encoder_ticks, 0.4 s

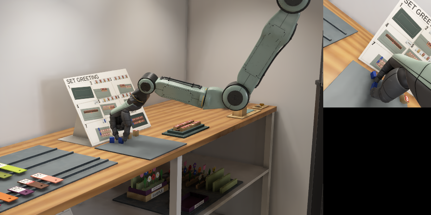R joints 15 21 81 -14 -68 24, 698 -190 887, 0 0 -100, 80 -60 0, 6, tips 20 38 149, 21 74 151, 8 52 90, -13 49 80. Torso joints 734. Base. Camera 586 1801 1419, -3 -98 -20, -100 2 1
2215,2290,2964,1887,1279,2317,6,20,38,149,21,74,151,8,52,90,-13,49,80,734,0,0,2048

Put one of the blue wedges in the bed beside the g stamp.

2215,2294,2993,1890,1249,2308,0,21,46,147,22,67,148,8,52,83,-13,49,74,734,0,0,2048
